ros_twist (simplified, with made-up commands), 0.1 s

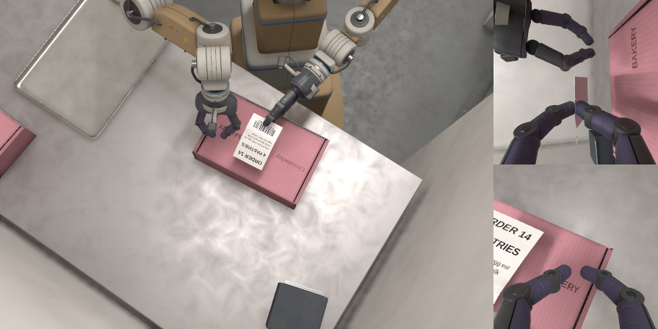R 410 -226 148, 35 -5 -94, -21 -98 -2, 10, tips 0 -13 146, 0 13 146. L 403 -107 180, 64 -76 -13, -11 7 -99, 0, tips 0 6 145, 0 -6 146. Base. Camera 758 -186 1360, -21 2 -98, 10 99 -1

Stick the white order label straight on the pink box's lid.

right_twist: {linear: {x: 0.007, y: 0.000, z: -0.019}, angular: {x: 0.00, y: 0.00, z: 0.00}}
right_gripper: {position: 0.010}
right_thumb: {thumb_x: 0.000, thumb_y: 0.000, thumb_z: 0.000}
right_index: {index_x: 0.000, index_y: 0.000, index_z: 0.000}
left_twist: {linear: {x: 0.003, y: 0.007, z: -0.025}, angular: {x: 0.00, y: 0.00, z: 0.00}}
left_gripper: {position: 0.000}
left_thumb: {thumb_x: 0.000, thumb_y: 0.000, thumb_z: 0.000}
left_index: {index_x: 0.000, index_y: 0.000, index_z: 0.000}
cmd_vel: {linear: {x: 0.000, y: 0.000}, angular: {z: 0.00}}
